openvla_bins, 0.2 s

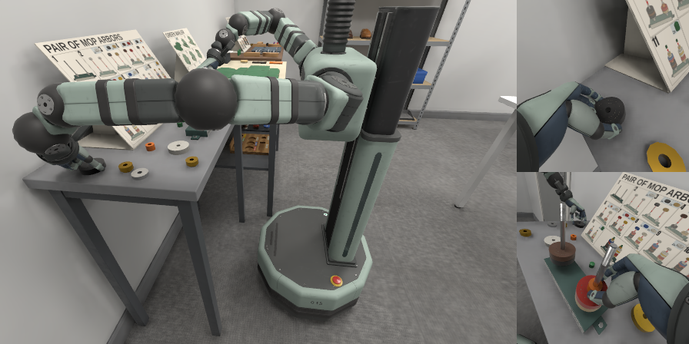R -179 -278 812, 15 98 11, -95 18 -27, 11, tips 13 20 104, 13 51 105, 5 38 53, -9 36 47. L -412 -16 576, 18 45 88, 93 20 -30, 31, tips 13 -11 104, 12 -71 105, 5 -37 54, -8 -34 49. Base. Camera 1150, 0 -82 -57

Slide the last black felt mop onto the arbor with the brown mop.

128 129 128 128 128 128 32 128 121 130 127 134 130 128 128 128 128 128 128 130 119 125 128 128 128 50 128 128 128 128 128 128 128 128 128 128 128 128 128 128 128
